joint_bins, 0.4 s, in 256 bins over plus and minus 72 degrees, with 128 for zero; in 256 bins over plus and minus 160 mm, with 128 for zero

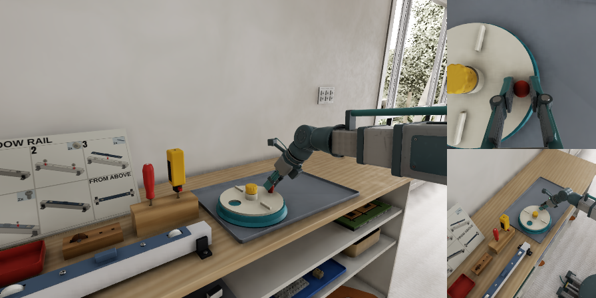R joints 10 84 57 57 14 -50 156, 744 -75 72, 58 9 -81, 16 -99 0, 22. Torso joints 631. Base. Camera 191 469 397, 82 -52 -25, -54 -84 -1

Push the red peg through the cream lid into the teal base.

128 127 128 128 128 129 128 38 128 128 128 128
